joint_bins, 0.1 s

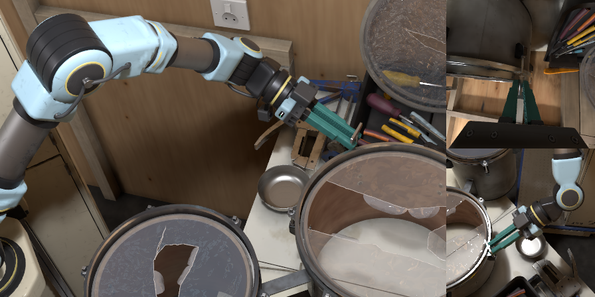R joints 2 39 11 96 88 -59 -53, 841 -253 233, 49 -75 -44, 84 55 -1, 10. Torso joints 604. Camera 403 -951 1294, 17 59 -79, 89 -43 -13

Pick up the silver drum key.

127 128 127 129 126 127 130 0 128
